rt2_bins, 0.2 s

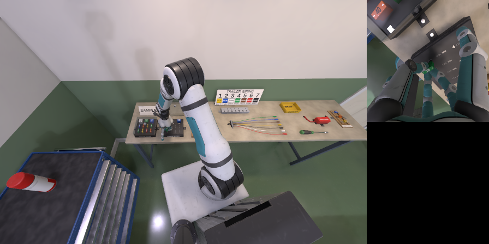R 534 114 920, 0 0 -100, -30 -95 0, 3, tips 0 -11 146, 89 -29 145, 6 7 146, -5 7 147, -90 -29 144. Base. Camera 12 164 1723, 55 -19 -81, -33 -94 0

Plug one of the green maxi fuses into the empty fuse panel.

0 128 128 125 128 128 129 208 128 128 128 128 128 128 128 128 128 128 128 128 128 128 128 128 128 128
